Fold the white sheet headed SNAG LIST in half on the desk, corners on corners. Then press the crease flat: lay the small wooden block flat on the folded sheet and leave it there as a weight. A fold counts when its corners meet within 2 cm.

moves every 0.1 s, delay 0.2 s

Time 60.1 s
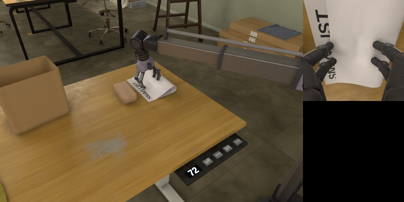C537 R499662511518598513578478558074t519455646i518545646m482545646r482455646e510602493

R503500502
hold
hold
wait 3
Rt500502500i500498500m500498500r500502500
Rt500504500i500494500m500494500r500506500
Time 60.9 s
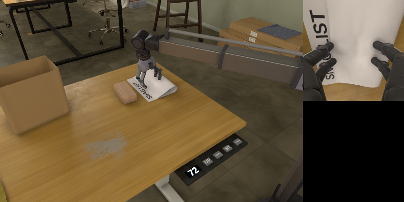C537 R500662513518597513578478558074t519455646i518545646m482545646r482455646e512602494

Rt500502500i500498500m500498500r500502500
R499500499t500502500i500497500m500497500r500503500
R497500498t500505500i500494500m500494500r500506500
R496500498t500501500i500499500m500499500r500501500
R496500498500500501500t500504500i500494500m500494500r500506500
R496500497t500502500i500499500m500499500r500502500
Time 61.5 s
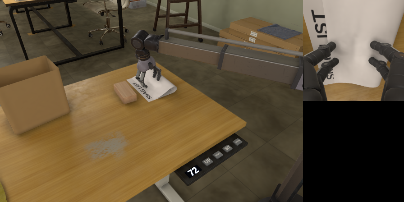C537 R499662512518597513578478558062t519460646i518539646m482539646r482461646e511602494

R496500497499500501500t500503500i500496500m500496500r500504500
R496500497499500501500t500504500i500494500m500494500r500505500
R498501498499500502500t499500500i500499500m500500501r500501500
R498501498499500502500t500504500i500495500m500495500r500506500
R498501499t500501500i500502500m500501500r500499500
